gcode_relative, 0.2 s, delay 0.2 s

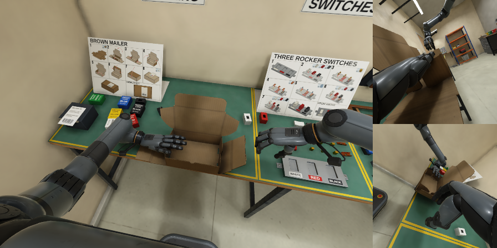R 468 -226 968, 1 12 -99, 17 98 12, 48, tips 17 13 124, 26 78 125, 6 78 125, -15 78 121. L 467 156 821, -16 -63 -76, -14 78 -61, 27, tips 57 -104 74, 33 -142 96, 6 -153 101, -22 -146 94. Base. Head 10 52. Camera 121 12 1515, 61 11 -79, 17 -98 0

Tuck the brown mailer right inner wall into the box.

T1 G91 G1 X1.2 Y3.2 Z-31.9 A7.1 B-0.7 C2.4 S44.9
T1 M100 (thumb) 0.0 1.0 0.0
T1 M100 (index) -0.1 0.4 0.0
T1 M100 (middle) 0.0 0.5 0.8
T2 G91 G1 X0.0 Y0.0 Z0.0 A0.0 B0.0 C0.0 S27.8
T2 M100 (ring) 0.0 0.7 1.1
